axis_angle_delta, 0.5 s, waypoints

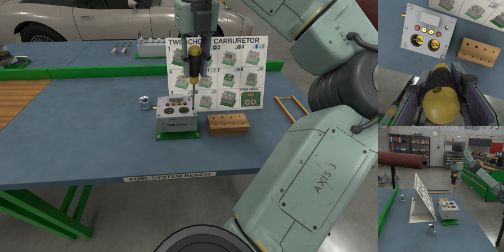R 652 96 1132, 0 1 -100, 54 -84 -1, 30. Base. Head 13 45. Camera 236 18 1334, 69 15 -70, 22 -98 0

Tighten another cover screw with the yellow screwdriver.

position: -0.2 -0.5 -0.3; rotation: -0.11 -0.02 0.99 4.5; gripper: 2.2
base: 0.0 0.0 0.0
